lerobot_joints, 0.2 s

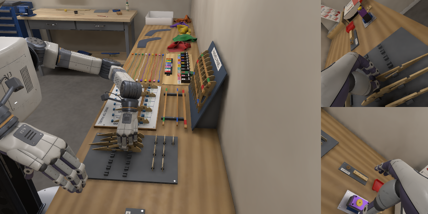R joints 80 87 -50 120 -96 85 -148, 450 -396 263, 0 -1 -100, 100 0 0, 96, tips 15 -12 123, 21 106 124, 4 106 125, -13 107 122, -28 104 102. L joints 66 24 -72 93 87 -62 -30, 507 -41 30, 0 -5 -100, 0 100 -5, 0, tips 15 -40 124, 24 -53 125, 6 -54 124, -10 -40 61, -21 -39 55. Torso joints 666. Base. Camera 691 -707 646, -6 84 -54, 100 7 1
{"right_j1.pos": 79.6, "right_j2.pos": 87.4, "right_j3.pos": -50.1, "right_j4.pos": 120.3, "right_j5.pos": -95.8, "right_j6.pos": 84.5, "right_j7.pos": -147.7, "right_grip.pos": 100, "right_thumb_x.pos": 14.9, "right_thumb_y.pos": -12.0, "right_thumb_z.pos": 123.1, "right_index_x.pos": 21.1, "right_index_y.pos": 105.6, "right_index_z.pos": 124.2, "right_middle_x.pos": 3.9, "right_middle_y.pos": 106.3, "right_middle_z.pos": 125.3, "right_ring_x.pos": -12.5, "right_ring_y.pos": 106.7, "right_ring_z.pos": 121.6, "right_little_x.pos": -28.1, "right_little_y.pos": 104.4, "right_little_z.pos": 102.2, "left_j1.pos": 65.8, "left_j2.pos": 24.4, "left_j3.pos": -72.2, "left_j4.pos": 92.7, "left_j5.pos": 87.0, "left_j6.pos": -62.5, "left_j7.pos": -29.8, "left_grip.pos": 0, "left_thumb_x.pos": 14.7, "left_thumb_y.pos": -40.1, "left_thumb_z.pos": 123.6, "left_index_x.pos": 23.6, "left_index_y.pos": -53.2, "left_index_z.pos": 125.4, "left_middle_x.pos": 5.9, "left_middle_y.pos": -53.6, "left_middle_z.pos": 124.5, "left_ring_x.pos": -9.6, "left_ring_y.pos": -40.0, "left_ring_z.pos": 60.7, "left_little_x.pos": -20.8, "left_little_y.pos": -39.3, "left_little_z.pos": 54.9, "t1.pos": 665.8, "forward.pos": 0.0, "left.pos": 0.0, "turn_left.pos": 0.0}

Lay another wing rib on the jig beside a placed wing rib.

{"right_j1.pos": 79.6, "right_j2.pos": 87.4, "right_j3.pos": -50.1, "right_j4.pos": 120.3, "right_j5.pos": -95.8, "right_j6.pos": 84.5, "right_j7.pos": -147.7, "right_grip.pos": 100, "right_thumb_x.pos": 14.9, "right_thumb_y.pos": -12.0, "right_thumb_z.pos": 123.1, "right_index_x.pos": 21.1, "right_index_y.pos": 105.6, "right_index_z.pos": 124.2, "right_middle_x.pos": 3.9, "right_middle_y.pos": 106.3, "right_middle_z.pos": 125.3, "right_ring_x.pos": -12.6, "right_ring_y.pos": 106.7, "right_ring_z.pos": 121.6, "right_little_x.pos": -28.1, "right_little_y.pos": 104.4, "right_little_z.pos": 102.2, "left_j1.pos": 66.1, "left_j2.pos": 24.4, "left_j3.pos": -72.0, "left_j4.pos": 92.9, "left_j5.pos": 87.2, "left_j6.pos": -62.7, "left_j7.pos": -29.7, "left_grip.pos": 0, "left_thumb_x.pos": 16.7, "left_thumb_y.pos": -53.0, "left_thumb_z.pos": 118.5, "left_index_x.pos": 21.9, "left_index_y.pos": -46.3, "left_index_z.pos": 122.8, "left_middle_x.pos": 5.5, "left_middle_y.pos": -48.2, "left_middle_z.pos": 121.9, "left_ring_x.pos": -9.6, "left_ring_y.pos": -40.1, "left_ring_z.pos": 58.6, "left_little_x.pos": -20.7, "left_little_y.pos": -39.1, "left_little_z.pos": 54.1, "t1.pos": 665.8, "forward.pos": 0.0, "left.pos": 0.2, "turn_left.pos": 0.0}
